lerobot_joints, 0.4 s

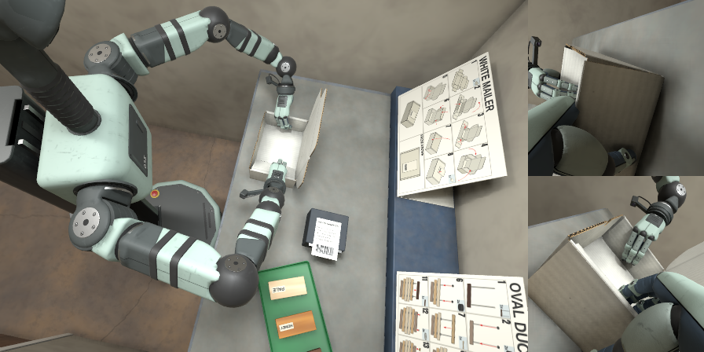R joints 106 34 44 107 2 -1 -87, 484 -40 850, 8 19 -98, 38 90 20, 69, tips 13 1 106, 18 83 106, 4 84 105, -10 81 102. L joints 100 22 11 58 -47 -52 -112, 568 170 833, 32 -26 -91, 54 84 -6, 3, tips 13 -33 103, 16 -49 105, 3 -48 105, -11 -47 102. Torso joints 705. Base. Camera 347 -388 1744, 11 37 -92, 99 -16 5
{"right_j1.pos": 106.3, "right_j2.pos": 34.0, "right_j3.pos": 43.6, "right_j4.pos": 106.8, "right_j5.pos": 2.0, "right_j6.pos": -0.8, "right_j7.pos": -87.1, "right_grip.pos": 86, "right_thumb_x.pos": 12.9, "right_thumb_y.pos": 1.5, "right_thumb_z.pos": 105.9, "right_index_x.pos": 17.8, "right_index_y.pos": 83.3, "right_index_z.pos": 105.8, "right_middle_x.pos": 3.8, "right_middle_y.pos": 83.8, "right_middle_z.pos": 105.3, "right_ring_x.pos": -10.2, "right_ring_y.pos": 81.0, "right_ring_z.pos": 101.8, "left_j1.pos": 100.0, "left_j2.pos": 21.6, "left_j3.pos": 11.4, "left_j4.pos": 57.7, "left_j5.pos": -46.9, "left_j6.pos": -51.8, "left_j7.pos": -111.7, "left_grip.pos": 4, "left_thumb_x.pos": 12.6, "left_thumb_y.pos": -33.0, "left_thumb_z.pos": 103.4, "left_index_x.pos": 15.6, "left_index_y.pos": -49.4, "left_index_z.pos": 104.6, "left_middle_x.pos": 2.9, "left_middle_y.pos": -48.0, "left_middle_z.pos": 104.5, "left_ring_x.pos": -10.5, "left_ring_y.pos": -47.3, "left_ring_z.pos": 101.9, "t1.pos": 705.4, "forward.pos": 0.0, "left.pos": 0.0, "turn_left.pos": 0.0}

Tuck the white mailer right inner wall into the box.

{"right_j1.pos": 107.9, "right_j2.pos": 29.6, "right_j3.pos": 43.3, "right_j4.pos": 105.2, "right_j5.pos": 7.3, "right_j6.pos": -1.1, "right_j7.pos": -83.2, "right_grip.pos": 80, "right_thumb_x.pos": 13.0, "right_thumb_y.pos": 3.0, "right_thumb_z.pos": 105.9, "right_index_x.pos": 17.8, "right_index_y.pos": 79.8, "right_index_z.pos": 106.7, "right_middle_x.pos": 3.8, "right_middle_y.pos": 81.3, "right_middle_z.pos": 105.3, "right_ring_x.pos": -10.2, "right_ring_y.pos": 78.6, "right_ring_z.pos": 101.8, "left_j1.pos": 99.6, "left_j2.pos": 21.8, "left_j3.pos": 11.7, "left_j4.pos": 57.3, "left_j5.pos": -46.9, "left_j6.pos": -51.8, "left_j7.pos": -111.8, "left_grip.pos": 0, "left_thumb_x.pos": 14.8, "left_thumb_y.pos": -60.0, "left_thumb_z.pos": 88.4, "left_index_x.pos": 16.5, "left_index_y.pos": -32.1, "left_index_z.pos": 96.8, "left_middle_x.pos": 4.5, "left_middle_y.pos": -37.9, "left_middle_z.pos": 99.6, "left_ring_x.pos": -10.5, "left_ring_y.pos": -45.1, "left_ring_z.pos": 101.0, "t1.pos": 705.1, "forward.pos": 0.0, "left.pos": 0.0, "turn_left.pos": 0.0}
